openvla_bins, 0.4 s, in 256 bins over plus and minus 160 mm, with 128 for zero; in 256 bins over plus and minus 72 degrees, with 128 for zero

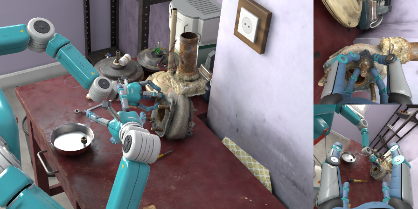R -105 26 1371, -33 -32 89, 93 3 36, 126, tips 0 -73 123, 72 0 123, 0 72 123, -72 0 123. L 2 -27 1873, 91 11 41, 6 -99 14, 40, tips 0 27 123, 27 0 123, 0 -27 123, -26 0 123. Camera 1227, 5 -80 -60

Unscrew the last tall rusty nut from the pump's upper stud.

128 128 128 128 128 128 255 128 128 128 128 128 128 128 128 128 128 128 128 129 128 127 203 137 161 45 128 123 128 122 128 128 128 134 128 133 128 128
